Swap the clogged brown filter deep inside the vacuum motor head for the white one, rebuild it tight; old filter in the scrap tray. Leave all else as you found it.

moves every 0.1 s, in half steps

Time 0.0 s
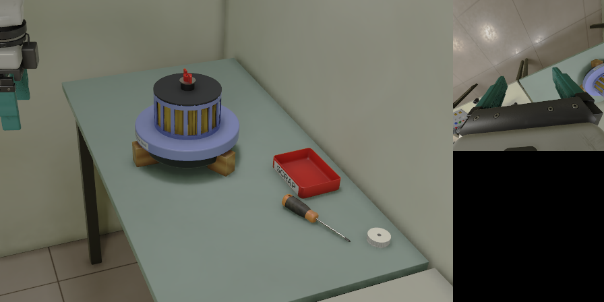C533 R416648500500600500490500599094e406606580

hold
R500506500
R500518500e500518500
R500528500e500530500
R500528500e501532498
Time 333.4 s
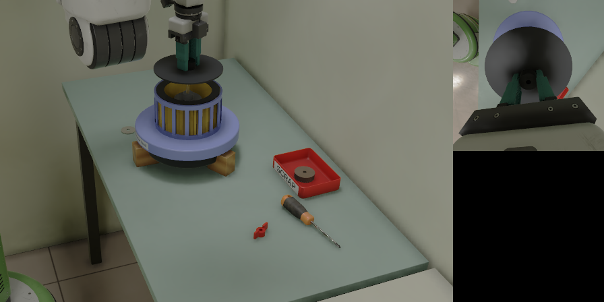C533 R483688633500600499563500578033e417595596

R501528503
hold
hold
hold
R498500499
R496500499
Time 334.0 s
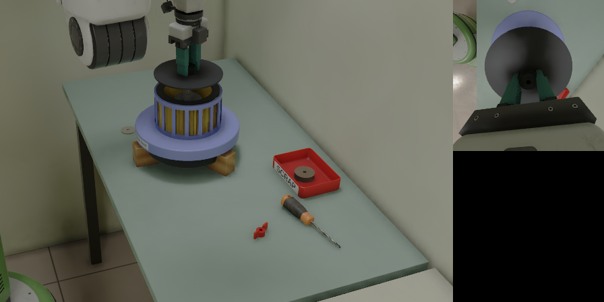C533 R483691633500600500563500578033e417597597

R496504499
R498508499
R500510500
R503510499
R501510498
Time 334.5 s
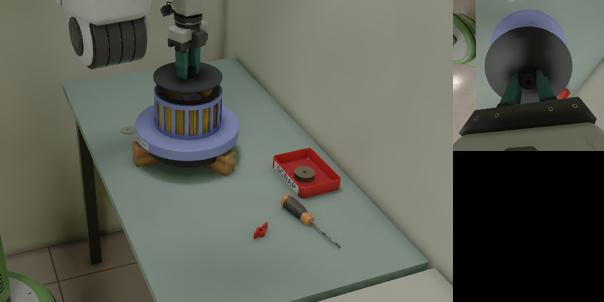C533 R483693632500600500563500578033e417599597

R500510500
R500510500
R500512500
R498510499
R498510499
R498514499
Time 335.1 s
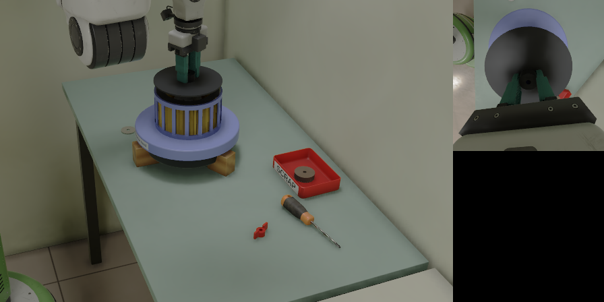C533 R483695632500600500563500578033e417601597

R500500500
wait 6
R502502501
R501502503
R501502504
R499502504
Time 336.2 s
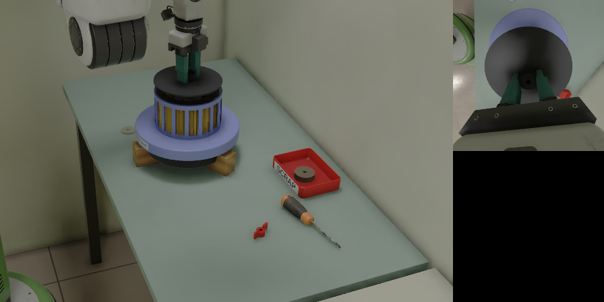C533 R483695632500600499563501578033e417601597

R497502503
R496502501
R496502499
R499502497
R499502496
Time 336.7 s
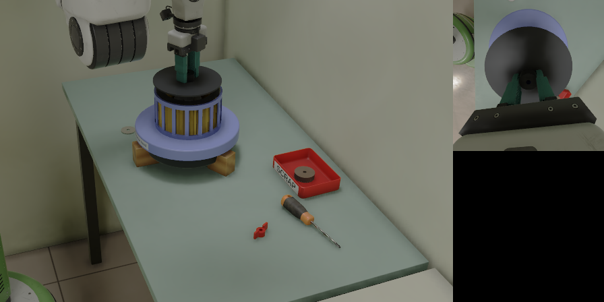C533 R482696632500600500563500578033e417601597

R503502497
R505502497
R504502499
R503498503
R501498503
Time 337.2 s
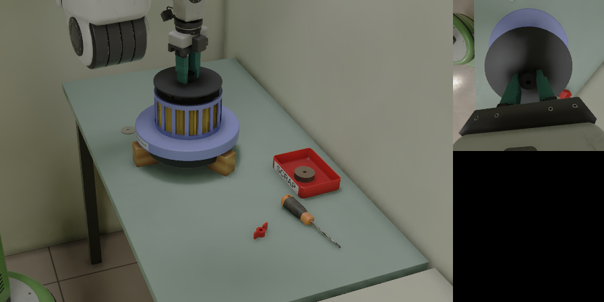C533 R483696632500600500563500578033e417601597

R500498500
hold
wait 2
R500500500
R502502501
R502506501
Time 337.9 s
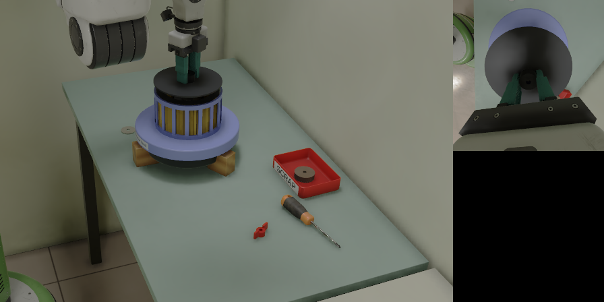C533 R483696632500600500563500578033e417602597

R502510501
R502510501
R502510501
R502510501
R502510501
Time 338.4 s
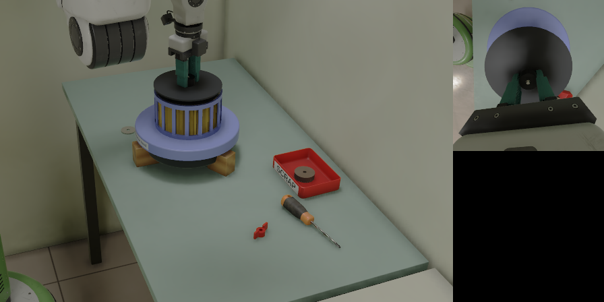C533 R483699632500600500563501578033e418603598

R502510501
R502510501
R502510501
R502508501
R502504501
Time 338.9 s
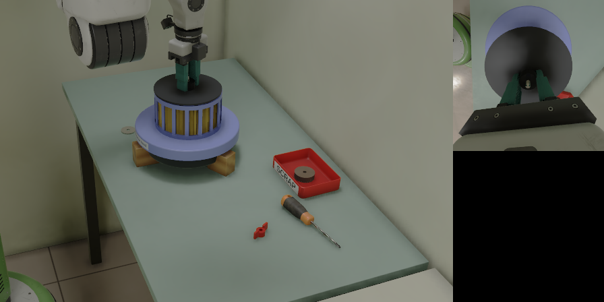C533 R483701632500600500563500578033e418605598

R500500500
hold
hold
hold
hold
hold
R502500501500500500510
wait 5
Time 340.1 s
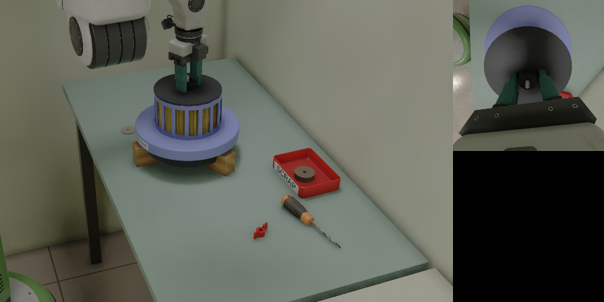C533 R483702632500600500563500578043e418605598

hold
hold
R500482500500500500511
R500462500
R497450501
R492448504
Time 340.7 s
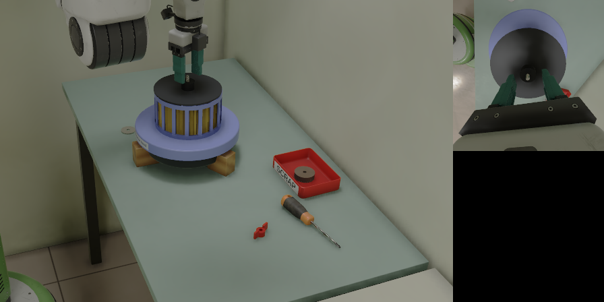C533 R483693633500600500563500578054e417602597

R474450517e481470486
R451458531e471474480
R431468546e463488478
R421482551e464502480
R416502553e467514484
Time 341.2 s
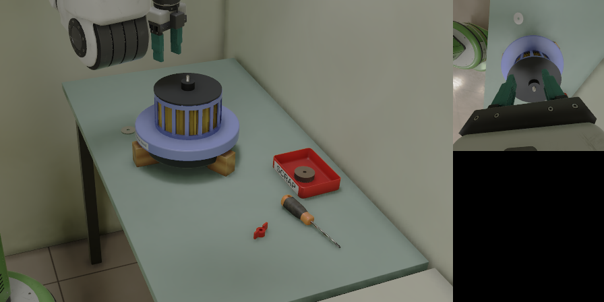C533 R467685643500600500563500578054e409597593

R416520553e474528490
R422540549e482540497
R429556545e486548498
R440570538e493558502
R450582533e501560504
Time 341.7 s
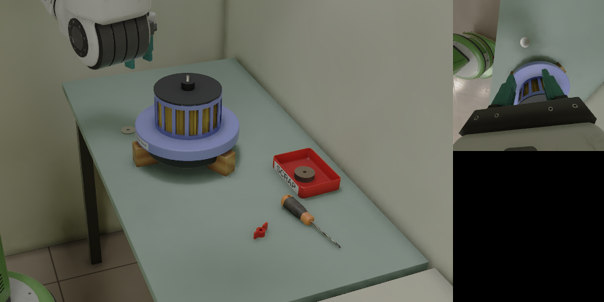C533 R448699655500600499563500578054e405609591

R461590525
R468594521
R476598516e516568503
R484600512e524566505
R487600508e528568505
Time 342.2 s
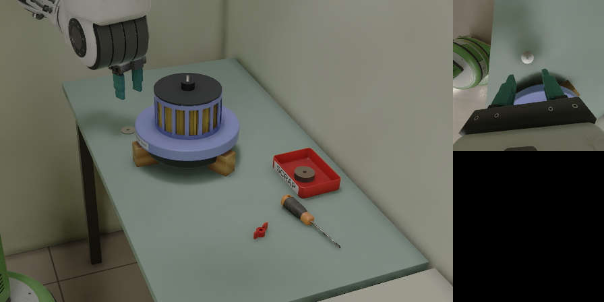C533 R440725660500600499563500578054e409627593

R492600506e533572502
R495596503e535572501
R497586501e536564499
R499564502
R502540501
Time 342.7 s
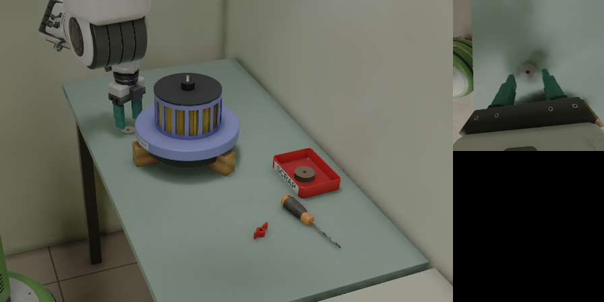C533 R439747660500600499563500578054e418645593

R500518500
hold
hold
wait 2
R498508499
R496518499
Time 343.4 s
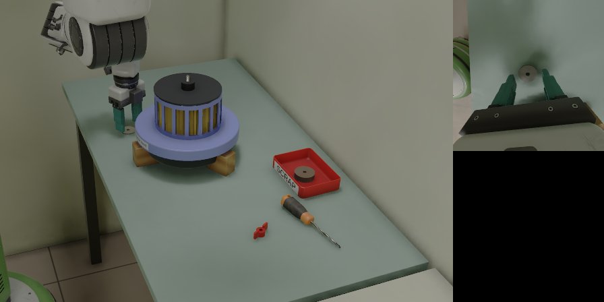C533 R439749660500600500563500578054e419647593

R498520499
R500516500
hold
hold
R500500500
hold
R500500500500500500475
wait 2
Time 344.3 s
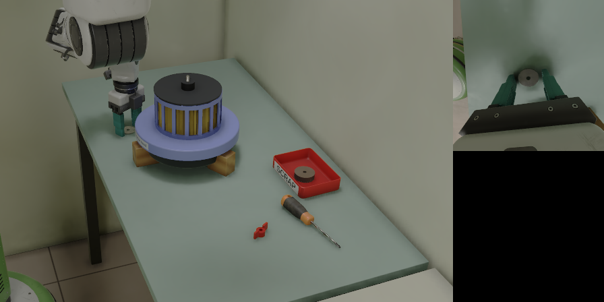C533 R439752660500600500563500578054e421650592

hold
hold
hold
hold
hold
R500498500
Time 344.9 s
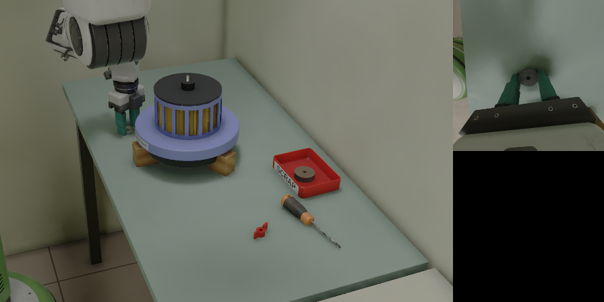C533 R439752660500600500563500578038e421650592

R500482500
R500462500
R501436498
R503416497e457432503
R505402497e461422505
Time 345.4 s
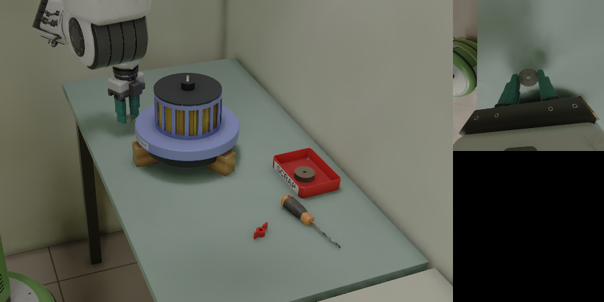C533 R439740660500600500563500578038e414640593

R510400495e468422503
R516400490
R519400487
R524402484
R531404480
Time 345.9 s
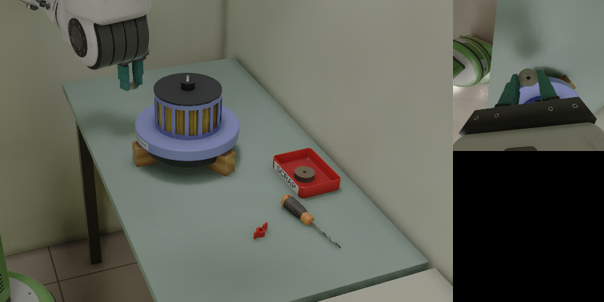C533 R444713657500600500563500578038e406620592

R539410476e491430495
R544414472e499432497
R555422465e501440496
R563432459e507446498
R571446455e516450503
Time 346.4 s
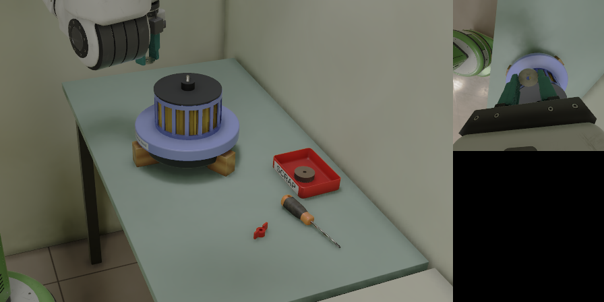C533 R457691649500600500563500578038e405603591

R578460451e523462507
R583478448e528472511
R583494448e531482514
R574512452e536500520
R560524462e530510518
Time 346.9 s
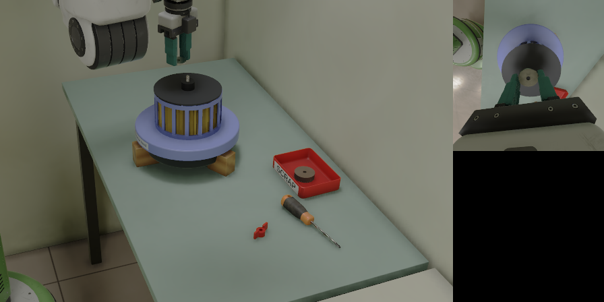C533 R478686635500600500563500578038e413597595

R534530477e521514513
R513530492e510514507
R503518499
hold
R500500500
hold
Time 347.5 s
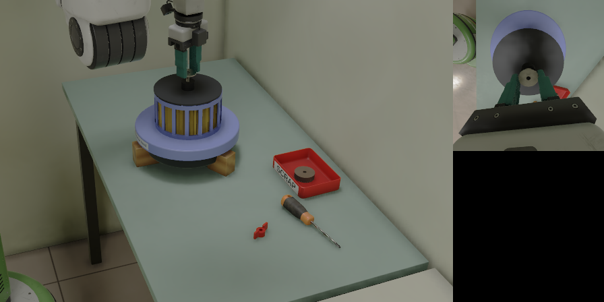C533 R483692632500600500563500578038e416599597

hold
R498500499
R498502499
R498506499
R500510500
R500512500
R500510500
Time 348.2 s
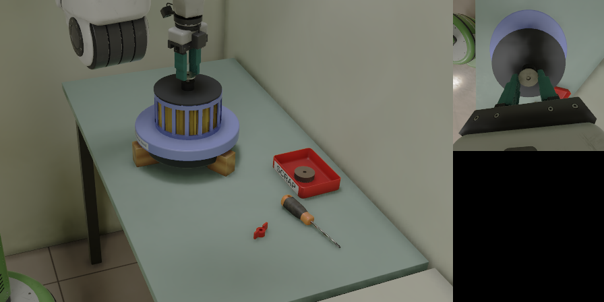C533 R482694632500600500563500578038e416601597

R500510500
R500510500
R500512500
R500510500
R500506500
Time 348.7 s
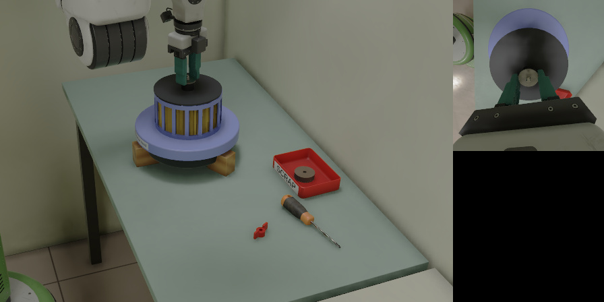C533 R482697632500600500563500578038e417603597

hold
hold
R500500500500500500510
R500500500500500500507
hold
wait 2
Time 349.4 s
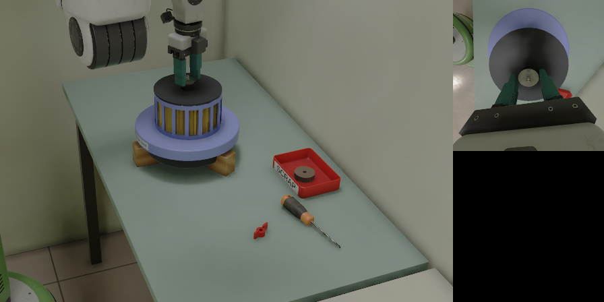C533 R482697632500600500563500578045e417603597

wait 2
R503500505
R506500508
R506498506
R503498503
R495500496
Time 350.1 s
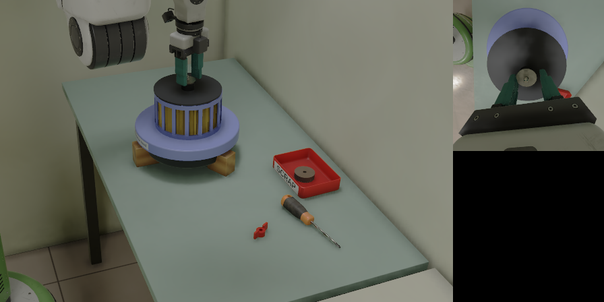C533 R483697633500600499563501578046e418604598

R488500490
R489498488
R496498492
R505500504
R509500511
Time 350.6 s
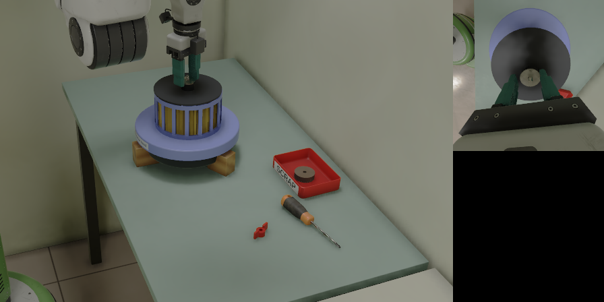C533 R482697632500600500563500578045e416603597

R511500512
R506500508
R500500500
R495500494e493490496
hold
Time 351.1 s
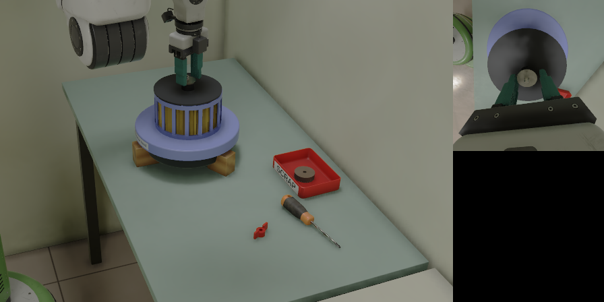C533 R483697633500600500563500578045e417603598

hold
hold
R500482500500500500518
R501462498
R507450485
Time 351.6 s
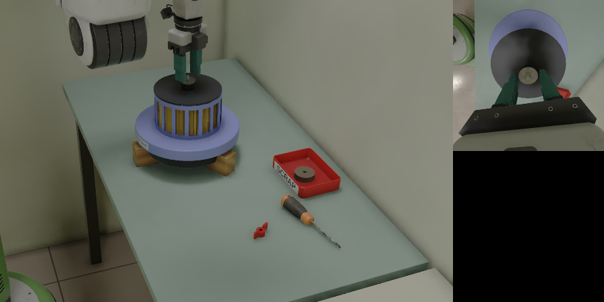C533 R483693632500600500563500578045e416601597

R516450469
R532468445e509464497
R542492425e520470502
R548512414500498500500
R548524412
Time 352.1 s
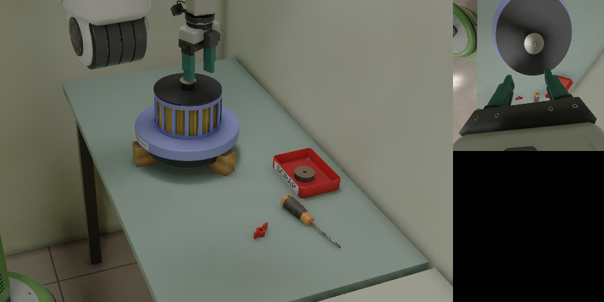C533 R491688617500600500562500578063e420593597

R550532415
R549538417
R547542418e556516522
R545544418e564520522
R545546418e569530521
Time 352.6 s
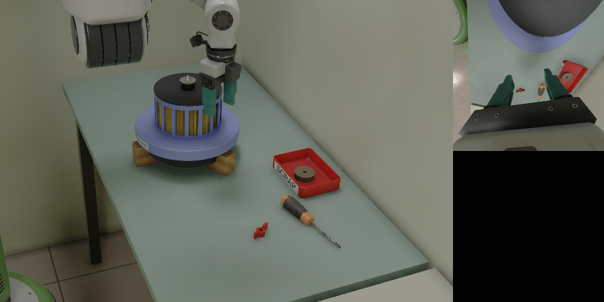C533 R504698594500600500562500578063e433597602

R544550419498498499500e571536520
R545552422e574546517
R545552424e580552512
R542554425e584554507
R540556426
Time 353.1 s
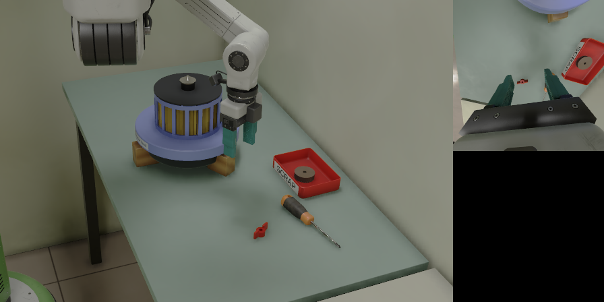C533 R516712573500600500561500579063e454609606

R540560426
R541564429
R538566432500498500500
R534570437
R528574450
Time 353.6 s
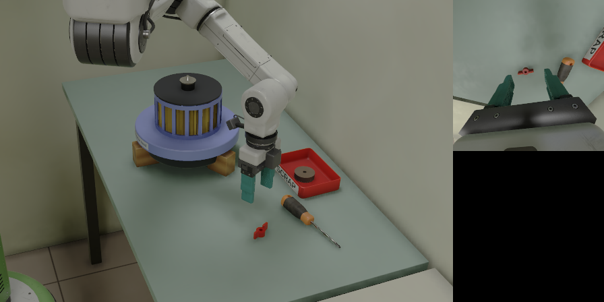C533 R526730555500600499561500579063e475628603

R522574463
R510558480
R502538492
R500518500
hold
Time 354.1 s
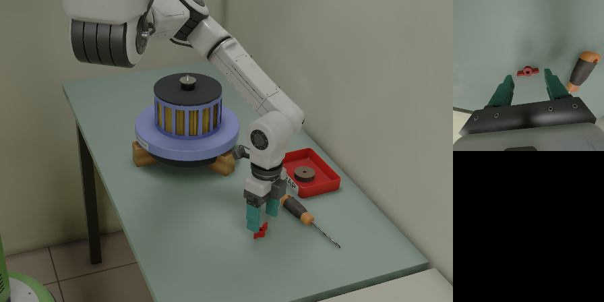C533 R529744549500600499561500580063e480640599

hold
hold
hold
R498510499e507500498
R496520499e508508494
R498528499
